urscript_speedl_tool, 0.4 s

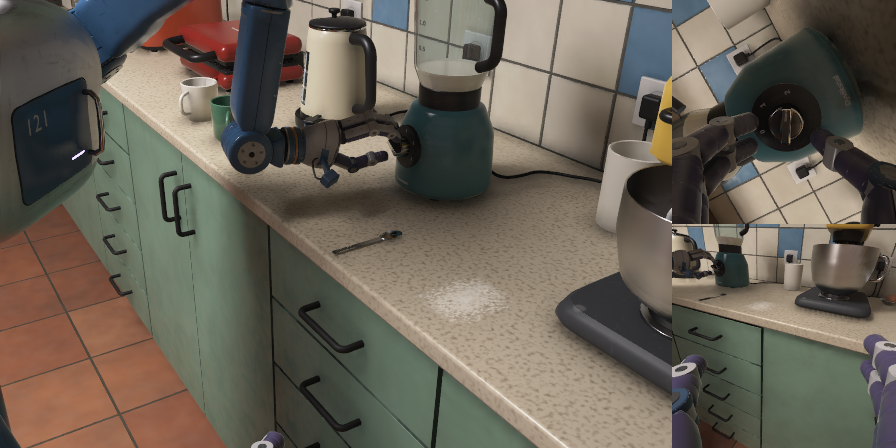R 11 423 402, 56 14 82, 83 -13 -55, 126, tips 0 -75 146, 12 74 147, -12 74 147. L 86 403 1098, 94 9 33, -24 86 46, 44, tips 0 31 146, 12 -29 147, -12 -30 147. Camera 494, 1 45 89, 100 -1 0

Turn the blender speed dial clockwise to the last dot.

speedl(in_tool([0.000, 0.000, 0.000, 0.00, 0.00, 0.00]), a=5) # right
rq_move(0) # right
set_thumb([0.000, 0.000, 0.000]) # right
set_index([0.000, 0.000, 0.000]) # right
set_middle([0.000, 0.000, 0.000]) # right
speedl(in_tool([-0.072, -0.031, -0.094, 0.25, -0.51, 0.07]), a=5) # left
rq_move(53) # left
set_thumb([0.000, 0.037, 0.001]) # left
set_index([0.000, -0.038, 0.001]) # left
set_middle([0.000, -0.037, 0.001]) # left
